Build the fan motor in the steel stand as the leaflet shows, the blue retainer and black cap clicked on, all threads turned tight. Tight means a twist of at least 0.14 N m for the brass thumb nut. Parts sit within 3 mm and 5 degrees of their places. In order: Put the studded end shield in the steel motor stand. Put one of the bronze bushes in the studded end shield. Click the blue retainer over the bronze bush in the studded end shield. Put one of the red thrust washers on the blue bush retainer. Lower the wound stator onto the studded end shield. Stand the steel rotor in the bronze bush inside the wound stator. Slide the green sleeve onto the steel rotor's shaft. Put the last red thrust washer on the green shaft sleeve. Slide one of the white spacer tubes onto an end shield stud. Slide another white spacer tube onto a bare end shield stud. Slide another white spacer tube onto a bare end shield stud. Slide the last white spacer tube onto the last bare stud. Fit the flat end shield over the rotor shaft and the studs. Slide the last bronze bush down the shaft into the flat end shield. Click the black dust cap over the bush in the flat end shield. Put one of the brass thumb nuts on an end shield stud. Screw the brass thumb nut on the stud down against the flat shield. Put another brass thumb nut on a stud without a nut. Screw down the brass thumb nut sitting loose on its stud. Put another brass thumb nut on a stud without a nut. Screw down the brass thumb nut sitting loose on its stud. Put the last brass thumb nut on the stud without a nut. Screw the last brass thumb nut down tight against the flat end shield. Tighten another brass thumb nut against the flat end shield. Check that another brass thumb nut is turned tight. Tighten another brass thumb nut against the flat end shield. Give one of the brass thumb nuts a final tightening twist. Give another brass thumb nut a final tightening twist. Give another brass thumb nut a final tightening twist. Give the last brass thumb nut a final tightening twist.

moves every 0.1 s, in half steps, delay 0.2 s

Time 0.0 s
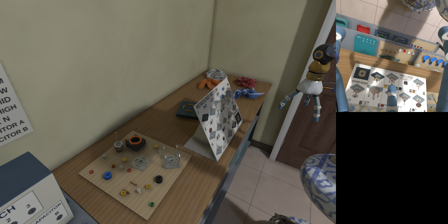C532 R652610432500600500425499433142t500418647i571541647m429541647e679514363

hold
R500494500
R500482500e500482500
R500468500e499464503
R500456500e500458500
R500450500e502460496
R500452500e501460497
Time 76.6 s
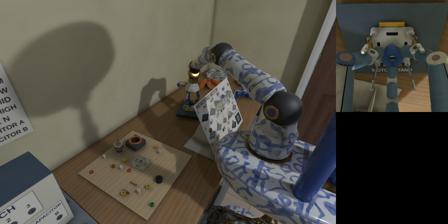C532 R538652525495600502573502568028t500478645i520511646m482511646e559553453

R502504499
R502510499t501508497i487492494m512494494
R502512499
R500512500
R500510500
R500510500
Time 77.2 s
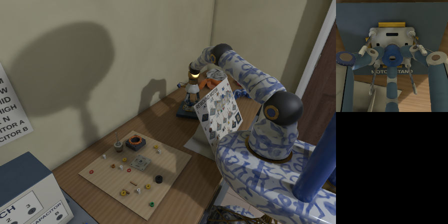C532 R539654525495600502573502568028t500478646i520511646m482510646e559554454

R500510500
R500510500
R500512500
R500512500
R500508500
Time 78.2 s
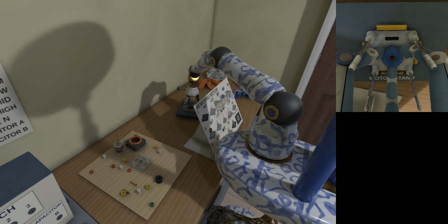C532 R538659525495600502573502568028t500478646i520510646m482510646e559557455

Rt501534478i460477464m540478466
R501504497t501533478i460476464
R502506499t501533478
R500508500
R500510500t501532479
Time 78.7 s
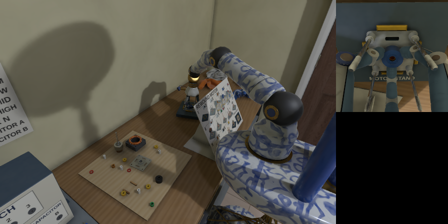C532 R538659525495600502573502568025t500480645i519511645m482510645e559557454

R500514500
R502516499
R502518499
R500520500
R500520500i460477466m539478466
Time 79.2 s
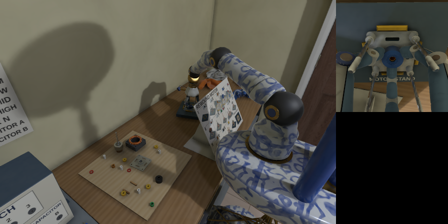C532 R538659525495600502573502568025t500480645i519511645m483510645e559558455

hold
hold
R502514499t500528483i464480473m534480473
R502508499t500524487i469482479m530483479
R502504499t500521489i472484483m526485483
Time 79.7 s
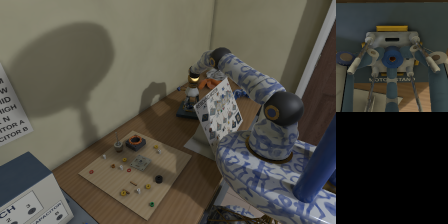C532 R538660525495600502573502568025t500480645i519511645m483510644e559558455

R502498499t500519491i474486485m524487486
R500494500t500518491i476487486m522488487
R500490500t500517492i477488487m521489488
Rt500516492i478488488m520489488
Rt500516493i479488489m520489489
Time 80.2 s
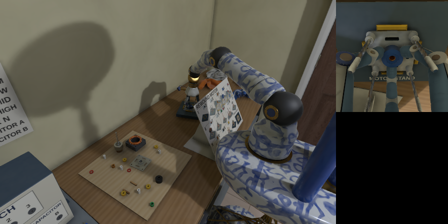C532 R539659525495600502573502568026t500479645i520511645m482509645e559557455

R500498500t500515493i480489489m520490489
Rm519490489
Rt500515494m519490490
R500500500i481489490
R500502500
R500504500
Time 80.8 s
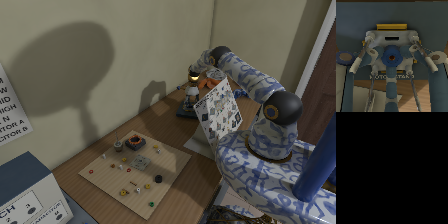C532 R539658525495600502573502568027t500478646i520511646m482509645e559556454

hold
R500500500
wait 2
Rt500507497i490494496m510495496
Rt500501500i499500500m501500500
Rt500499500i501500500m499500500
Rt500499500i501501500m499501500
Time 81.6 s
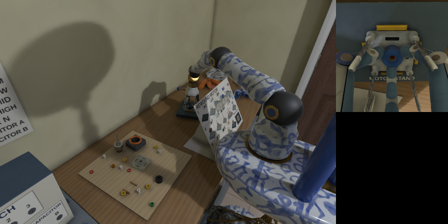C532 R539659525495600502573502568028t500477646i520511646m481510646e559557455

Rt500498499i501501499m499501499
Rt500498500i502501500m498501500
Rt500497500i503502500m497502500
Ri502501500m497502500
Rt500498500m497502500
Rt500498500i501501500
Rm498502501
hold
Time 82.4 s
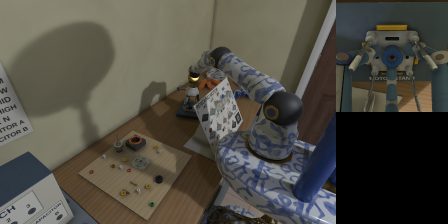C532 R538659525495600502573502568037t500473646i524513646m477512646e559557455

hold
R502484499
R502466499
R499450498
R500442500
R500442500
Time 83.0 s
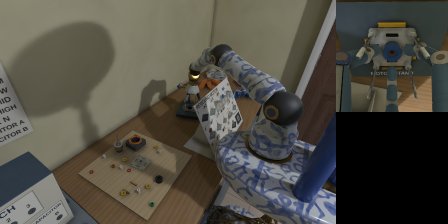C532 R539654525495600502573502568041t500471646i525514646m475514647e559554454

R500448500
R500460500
R500472500
R500484500
hold
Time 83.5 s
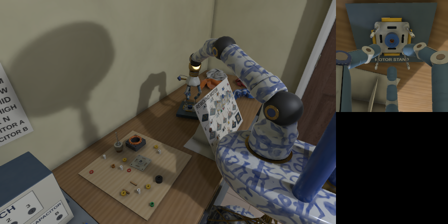C532 R539640525495600502573502569041t500471646i525514646m475514647e560546451

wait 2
Rt500497501i503502501m497502501
Rt500484504i513508504m487508504
Rt500469505i529517505m471517504
Rt500455500i539522500m461522500
Rt500466497i533519496m467519496
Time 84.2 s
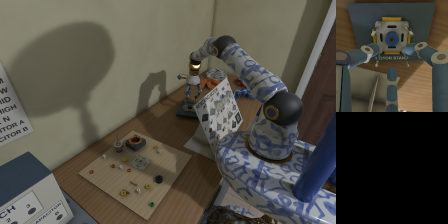C532 R539639525495600502573502569051t500466648i529517648m471517648e560545451

Rt500479495
hold
Rt500496499
hold
hold
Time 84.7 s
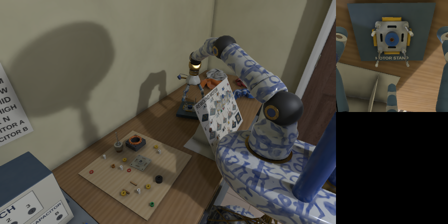C532 R539639525495600502573502569142t500420647i570540647m430540647e560545451

R496480493t500511500i495497500m505497500
R491464484t500512500i490495500m509495500
R474472458500498500500t500510499i490494499m509495499
R457494432499496498500t500507499i491495499m509495499
R446506419499494498500t500506500i491494500m509495500
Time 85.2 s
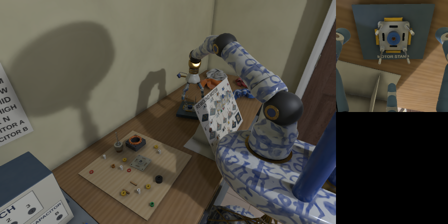C532 R538636524495600502573502569138t500424647i568539647m432539647e560542449

R442508414t500505500i489494500m510494500
R444508413497496499500t500505500i489494500m510494500
R444510411497494499500t500506500i490494500m510494500
R444510411499494498500t500507500i489494500m510494500
R444510411499494498500t500508500i489494497m510494499
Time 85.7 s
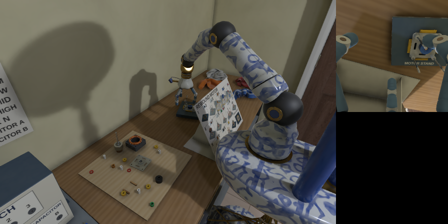C532 R524636501496600502570502571103t500437647i549529646m449529647e551530436

R444510411t500509500i490494493m510494495
R444510411498496501500t500509500i490494489m510494491
R444510413497494499500t500509500i489494489m511494488
R444510413499494498500t500511495i490494493m510494491
R444512411499496498500t500512491i491494497m510495495
